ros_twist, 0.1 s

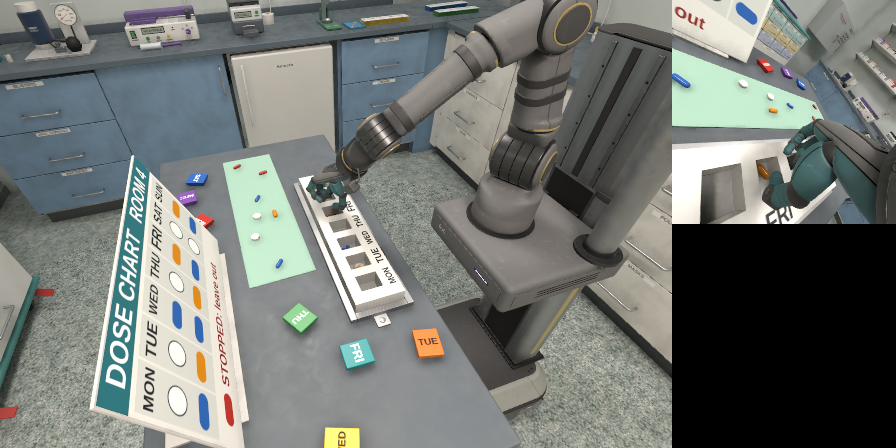R 446 -100 43, 0 0 -100, 64 -77 0, 16, tips 14 19 91, 14 58 91, 5 36 57. Base. Camera 607 486 536, -22 -71 -67, -95 31 -2

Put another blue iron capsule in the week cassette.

twist: {linear: {x: 0.155, y: -0.142, z: 0.088}, angular: {x: 0.00, y: 0.00, z: 0.27}}
gripper: {position: 0.017}
thumb: {thumb_x: 0.000, thumb_y: 0.000, thumb_z: 0.000}
index: {index_x: 0.000, index_y: 0.000, index_z: 0.000}
middle: {middle_x: 0.000, middle_y: 0.002, middle_z: 0.013}
cmd_vel: {linear: {x: 0.000, y: 0.000}, angular: {z: 0.00}}
